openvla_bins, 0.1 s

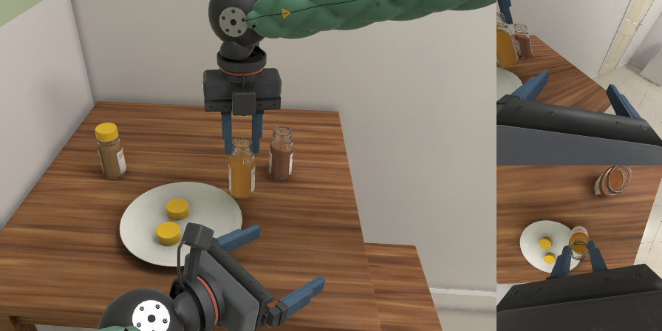R -10 -33 699, -1 81 58, 100 -4 7, 32. L 44 124 581, 74 -23 63, 65 45 -61, 110. Camera 1266, 1 -81 -59

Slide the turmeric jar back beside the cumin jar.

119 119 140 128 128 128 0 128 128 128 128 128 128 255
